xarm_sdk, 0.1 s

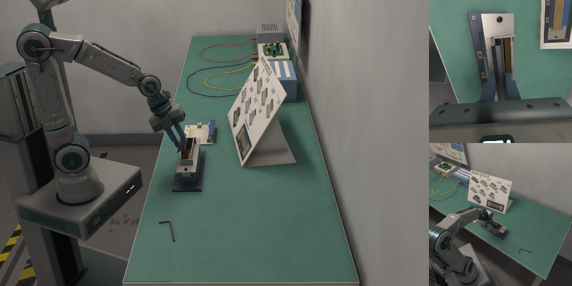R 371 186 117, 37 12 -92, 84 38 38, 18. Base. Camera 1125 -1031 909, -40 77 -49, 90 43 -5
arm.set_servo_cartesian([371.4, 185.8, 117.3, 157.4, 2.1, 113.2])
arm.set_gripper_position(141)
base.move(0.0, 0.0, 0.0)

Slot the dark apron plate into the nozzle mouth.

arm.set_servo_cartesian([372.4, 185.2, 111.8, 157.2, 1.1, 113.2])
arm.set_gripper_position(0)
